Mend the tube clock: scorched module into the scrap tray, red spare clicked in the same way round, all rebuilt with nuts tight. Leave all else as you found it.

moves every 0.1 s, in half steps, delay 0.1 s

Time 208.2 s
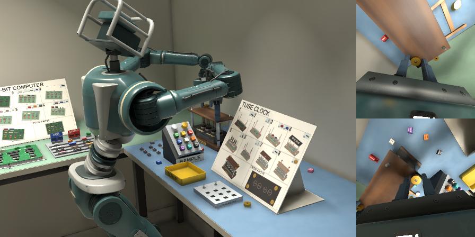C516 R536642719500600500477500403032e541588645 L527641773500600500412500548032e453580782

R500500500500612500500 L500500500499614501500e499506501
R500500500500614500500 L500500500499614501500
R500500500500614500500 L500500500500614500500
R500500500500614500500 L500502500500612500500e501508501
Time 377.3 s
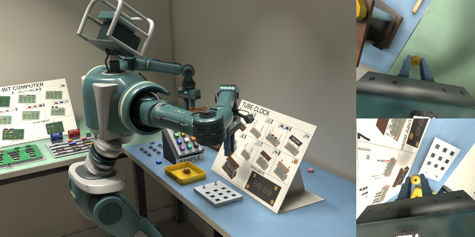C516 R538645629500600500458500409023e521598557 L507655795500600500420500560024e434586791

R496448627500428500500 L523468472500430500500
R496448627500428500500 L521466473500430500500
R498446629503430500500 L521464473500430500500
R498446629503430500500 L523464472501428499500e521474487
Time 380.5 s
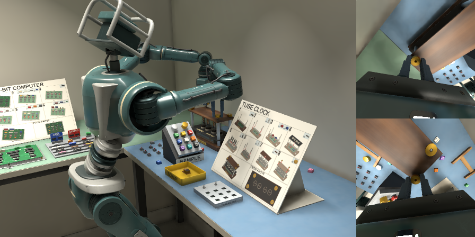C516 R536639719500600500599500484023e542590645 L527639774500600500454500411024e453575780

R500504500 L500504500
R500502500 L500502500
hold
hold
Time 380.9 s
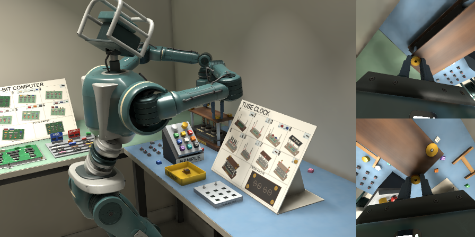C516 R536640719500600500599500484023e542590645 L527640774500600500454500411024e453575781

R500502500 L500502500
R500506500 L500506500
R500508500 L500508500
R500506500500508500500 L500506500500508500500
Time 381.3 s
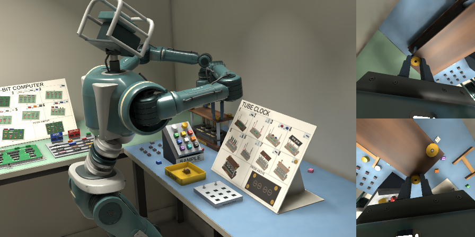C516 R536641719500600500599500484023e542591645 L527641774500600500454500411024e453575781

R500504500500546500500 L501504501500546500500e500502500
R500504500500586500500 L501504501500586500500
R500504500500608500500 L501504501500608500500
R500504500499614501500 L501504501499614501500e501512504
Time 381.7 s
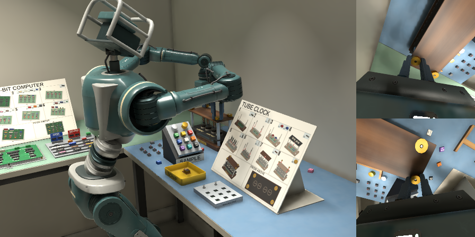C516 R536641719500600500584500445023e542591645 L527641774500600500422501437024e453576781

R501504501499614501500 L501504501499614501500
R501504501500614500500 L501504501499614501500
R501504501500614500500 L501504501499614501500e500512503
R501504501500614500500 L501504501499614501500
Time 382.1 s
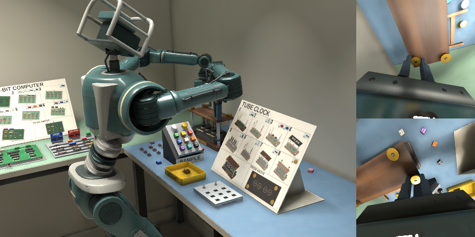C516 R536641719500600500516500401023e542590645 L527641774501600500401501515024e453579782

R501504501500614500500 L500504500500614503500
R501504501500614500500e497488500 L500504500501612501500e500508503
R503504500500614500500 L501504499500612500500
R503504500500614500500 L501504499499614501500
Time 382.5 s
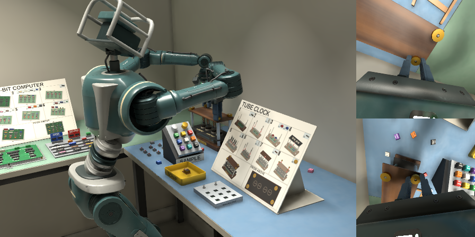C516 R536642719500600500439500421023e541588645 L527641774501600500443500582023e453581783

R503504500499614501500 L501504499500614503500e503508500
R503504500499614501500 L500504500499614501500
R503504500499614499500 L500504500499614501500
R503502500499614499500 L500504500499612501500e499506501
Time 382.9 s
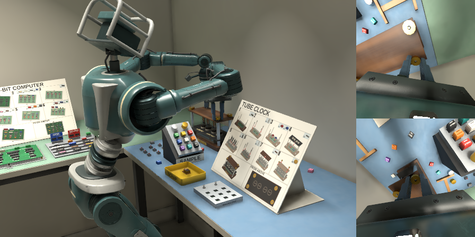C516 R536642719500600500400500492023e541586644 L527641773501600500523500597023e453583783

R503502500499614499500 L500504500499612501500
R503502500499612499500 L500502500499614501500
R503502500499612499500 L500502500499614501500e503504500
R503502500500614500500 L500502500499612501500
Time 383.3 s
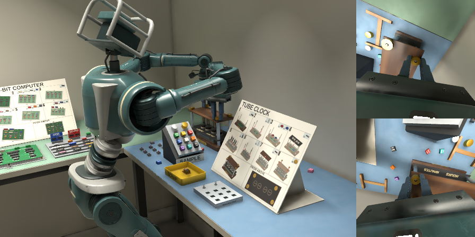C516 R536642719500600500426500567022e541584644 L527641773501600500587499549023e453585784

R503502500500614500500 L500502500499612501500
R503502500499614499500e494482503 L500502500499614501500e501506501
R503502500499614499500 L500502500501614501500
R501502499499614501500 L500502500501612501500
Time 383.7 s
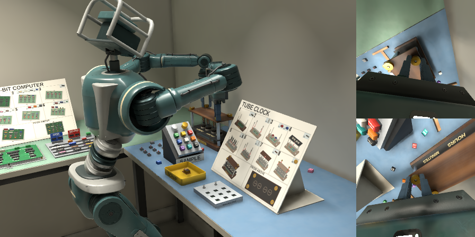C516 R536642719500600500500500600022e540582644 L527641773501600500595499469023e453586784

R501502499499614501500 L500502500499612501500e500504500
R501500499497612500500 L500502500499612501500
R501500499497612500500 L500502500499612501500
R501500499497606500510 L500502500499606501510
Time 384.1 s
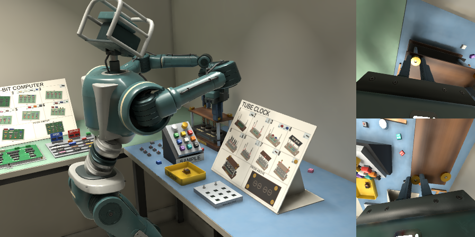C516 R536642719500600500573500568022e539579645 L527641774500600500542500409023e453587784

R501500499500568500500 L500502500500568500509e503500500
hold
L500498500500504500500
hold
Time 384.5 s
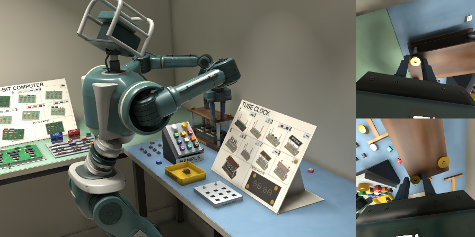C516 R536642719500600501594500534032e539577645 L527641773500600500503500400032e453588784

hold
hold
R500500500500454500500 L500500500500454500500
R500500500500408500500 L500500500501406499500
R501500499500388500500 L500500500501386499500e497494500
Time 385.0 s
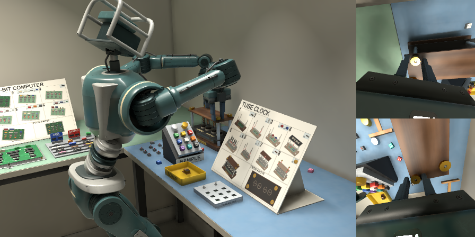C516 R536642719500600500578500562032e539578645 L527641773500600500535500406032e453588784

R500502500500386500500 L500500500500386500500
R500500500500386500500 L500500500500386500500e499492499
R499500501500386500500 L500502500500388500500
R500500500500386500500e501506499 L500500500501388499500
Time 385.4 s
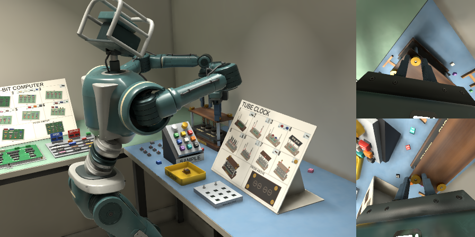C516 R536642719500600500517500599032e540581645 L527641773500600500589500454032e453587784

R500500500501386499500 L500500500503386500500e500488497
R500500500501386499500 L500498500500386500500
R500500500500386500500 L501498501500386500500
R500500500500388500500 L500500500500386500500e501494499
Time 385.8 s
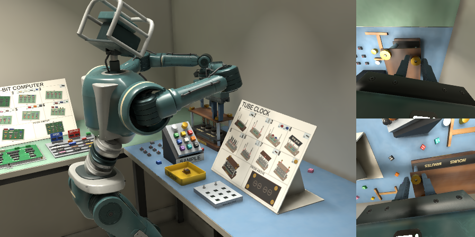C516 R536642719500600500430500572032e540583644 L527641774500600500590500544032e453585784

R500500500500386500500 L500502500501386499500
R500500500500386500500 L500500500501386499500e499490499
R501500501500386500500 L499500501500386500500
R500500500500386500500 L500498500500386500500
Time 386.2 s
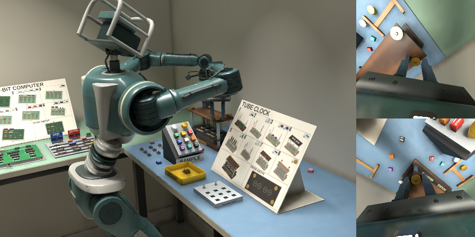C516 R536642719500600500400500507032e541585644 L527641774500600500537499593032e452584783

R500500500500386500500 L501500499500386500500e501488496
R500500500501386501500 L501500499500386500500
R500500500500386500500 L500498500503386500500
R500500500500386500500 L499500501503386500500e500490497
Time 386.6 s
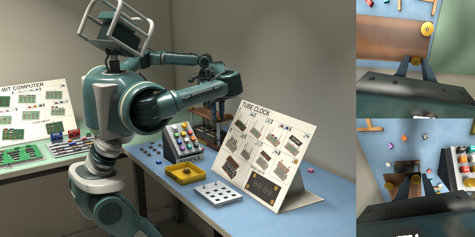C516 R536642719500600500428500431032e541587644 L527641773500600500456500590032e453582783

R499500501500386500500 L499500501501386499500
R500500500500388500500 L500500500499386499500e500488497
R500500500500386500500 L500500500500386500500
R500500500500386500500 L500500500501386499500
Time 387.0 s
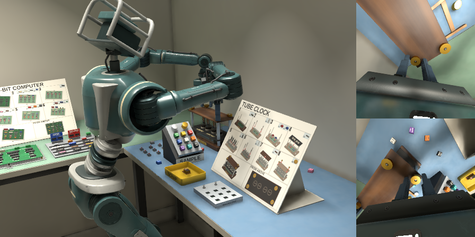C516 R536642719500600500502500400032e542589645 L527641774500600500404500528032e453580782

R500500500500386500500 L500500500501386499500e501488496
R500500500500386500500 L501498501501386499500
R500500500500386500500 L500498500500386500500
R500500500500386500500 L500500500500386500500e501490496
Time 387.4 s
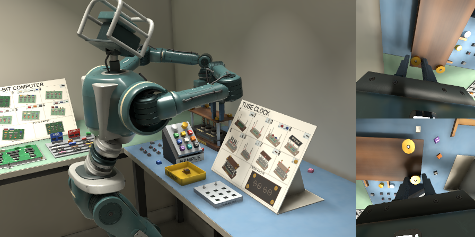C516 R536642719500600500582500443032e542591645 L527641774500600500421500439032e453577781

R499500501500394500500 L500500500501394499500
R500500500500432500500 L501498499501434499500
R500500500500474500500 L500500500500474500500
hold
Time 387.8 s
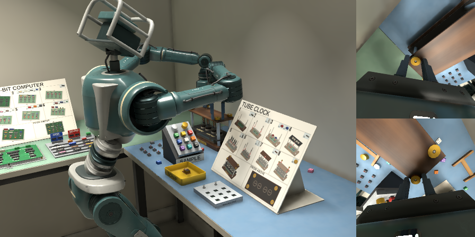C516 R536641719500600500600500490032e542592645 L527641773500600500460500408032e453576781

hold
R500500500500548500482 L500502500500548500482e500500500
R500502500500594500500 L500502500500594500500
R500500500500612500500e499488501 L500500500499614501500
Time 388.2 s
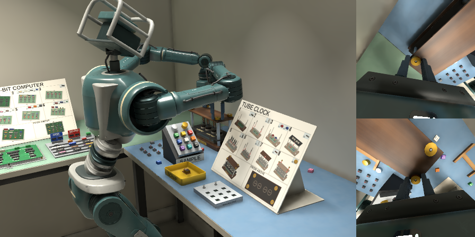C516 R536641719500600500595500469025e542592645 L527641774500600500441500419026e453576781

R500500500499614501500 L499500501499614501500
R500500500500614500500 L499500501499614501500e499510504
R500500500500614500500 L501500501499614501500
R500500500500614500500 L501500501499614501500
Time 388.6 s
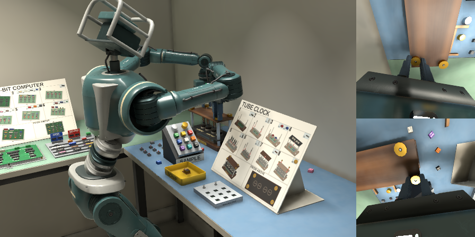C516 R536642719500600500541500409022e542590645 L527641773500600500401500489024e453578782

R500500500500614500500 L501500501499614501500e501508501
R500500500500614500500 L501500501500614500500
R500500500500614500500 L501500501500614500500
R500500500499614501500 L501500501499614501500e499508501
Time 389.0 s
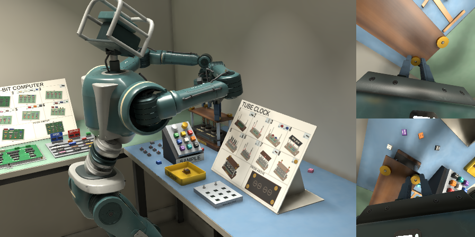C516 R536642719500600500451500413022e541588644 L527641773500600500433500574024e453581783

R500500500499614501500 L501500501499614501500
R500500500500616500500 L501500501500614500500
R500500500500616500500 L500500500500614500500e497506503
R500500500499614501490 L500500500499614501500
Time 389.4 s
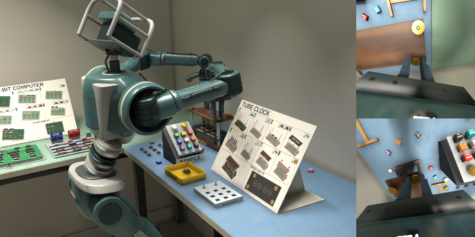C516 R536642719500600500405500469022e541587644 L527641774500600501499499600024e453583783

R501500501499614501500 L500500500499614501500
R501500501500614500500e496484501 L500500500499614501500e497506503
R501500501500614500500 L500500500499614501500
R501500501500614500500 L500500500499614501500
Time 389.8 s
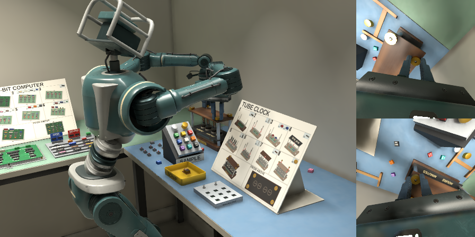C516 R536642719500600500413500549022e541585644 L527641774501600501574499568024e453584783

R501500501500614500500 L500500500497616503500e500504500
R501500501500614500500 L500500500497614503500
R501500501500614500500 L500500500499614501500
R501500501499614499500 L500500500499614501500e503506500
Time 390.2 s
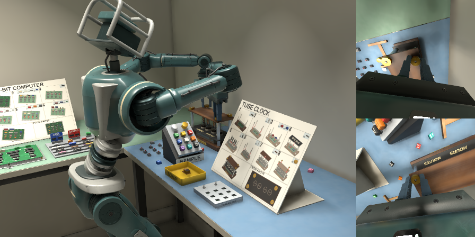C516 R536642719500600500478500598022e540582644 L527641774501600500600499491024e453586784

R501500501500616500500 L500500500499614501500
R503500500500614500500 L500500500499614501500
R503500500499614501500 L500500500500616500500e500500500
R503500500499614501500 L500500500500614500500
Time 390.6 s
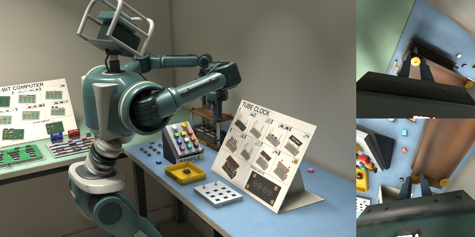C516 R536642719500600500558500582022e540580645 L527641774500600500560500420024e453588784

R501500499499608499500 L500500500500606500500
R501500499499568499500 L500500500500568500500
R501500499500526500500 L500500500500526500500
hold
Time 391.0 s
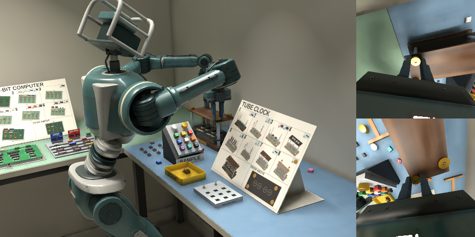C516 R536642719500600500594500533022e539577645 L527641774501600500503500400024e453588784

hold
R501500499500454500510 L500500500500454500510
R501500499500406500500 L500500500500408500508e501492499
R501500499500386500500 L500500500500388500500
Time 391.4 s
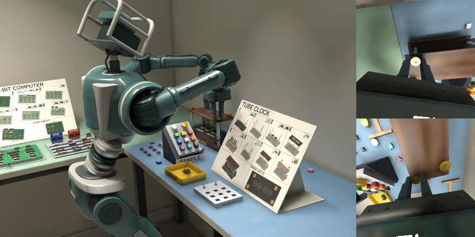C516 R536642719500600500579500561022e539578645 L527641774500600500534500406032e453588784

R500500500500386500500 L500500500500386500500
R500500500500386500500 L500500500500384500500e501492499
R500500500500386500500 L500500500503386500500
R500502500500384500500 L500498500503386500500
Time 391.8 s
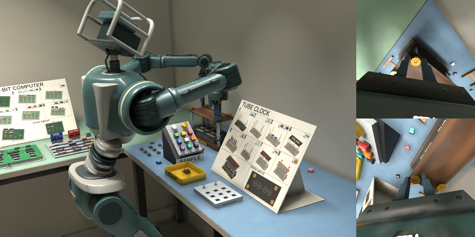C516 R536642719500600500518500598032e540581645 L527641774500600500588500453032e453587784

R500500500500386500500 L500500500500386500500e499494499
R500500500500386500500e501508499 L500500500500386500500
R500500500500386500500 L500500500501386499500
R500500500500386500500 L501500499501386499500e499492499
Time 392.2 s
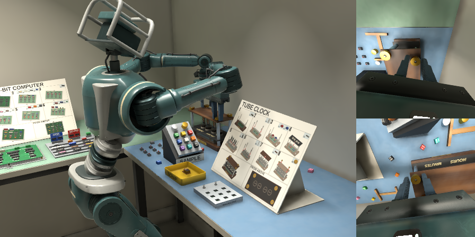C516 R536642719500600500439500579032e540584645 L527641774500600500594500534032e453585784

R499500501501386501500 L500500500500386500500
R500500500501386501500 L500500500500386500500
R500500500500386500500 L500500500500386500500e499492499
R500500500500386500500 L500500500501386499500
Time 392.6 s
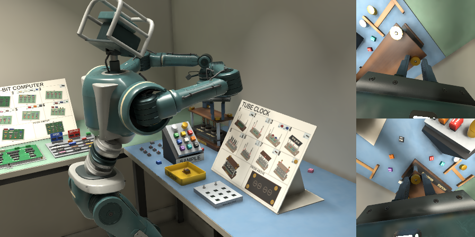C516 R536642719500600500400500497032e541586645 L527641774500600500528500596032e453584783

R499500501501386501500 L500498500501386499500e500486497
R500502500501386501500 L500500500500386500500
R500500500501386499500 L500500500500386500500
R500500500501386499500 L500500500500386500500e501488496
